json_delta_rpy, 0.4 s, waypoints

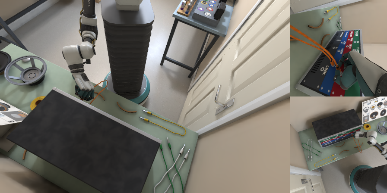R 545 -290 961, 55 -43 -72, 61 79 0, 2, tips 19 34 107, 20 58 108, 7 45 63, -10 43 56, -22 41 51. Base. Camera 892 -109 1632, -44 18 -88, 17 98 12

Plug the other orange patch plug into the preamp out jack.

{"arm": {"position": {"x": -0.4, "y": -0.8, "z": 0.5}, "rotation": {"roll": 0.0, "pitch": 0.0, "yaw": -0.2}, "grip": 0.00, "thumb": {"thumb_x": 3.9, "thumb_y": 25.0, "thumb_z": -16.0}, "index": {"index_x": 4.6, "index_y": -22.0, "index_z": -18.1}, "middle": {"middle_x": 0.0, "middle_y": 0.0, "middle_z": 0.1}, "ring": {"ring_x": -0.1, "ring_y": -0.1, "ring_z": -0.2}, "little": {"little_x": 1.0, "little_y": 0.5, "little_z": -0.3}}, "base": {"forward": 0.0, "left": -0.1, "turn_left": 0.0}}
